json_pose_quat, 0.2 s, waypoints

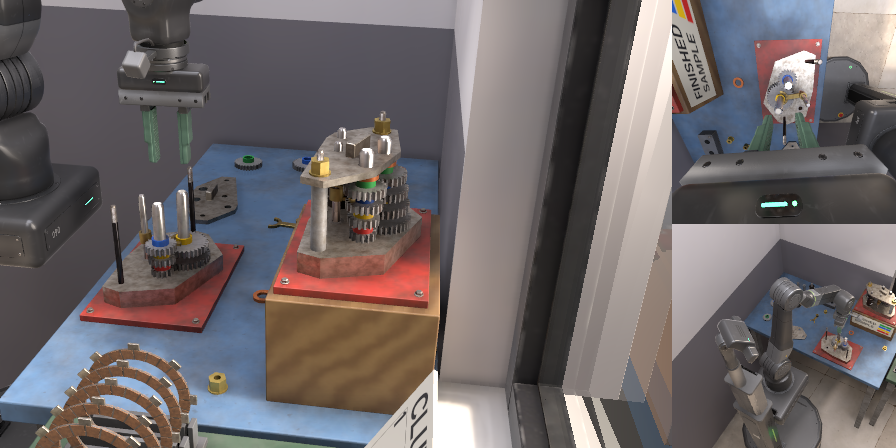R 416 -182 205, 0 1 -100, -100 -6 0, 32. Base. Camera 748 -1104 566, -10 90 -44, 99 12 3
{"arm": {"position": [0.416, -0.182, 0.205], "rotation": [0.004, -0.729, 0.685, 0.003], "gripper": 0.032}, "base": [0.000, 0.000, 0.000]}

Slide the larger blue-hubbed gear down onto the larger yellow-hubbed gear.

{"arm": {"position": [0.430, -0.124, 0.204], "rotation": [0.012, -0.761, 0.649, 0.014], "gripper": 0.042}, "base": [0.000, 0.000, -0.001]}
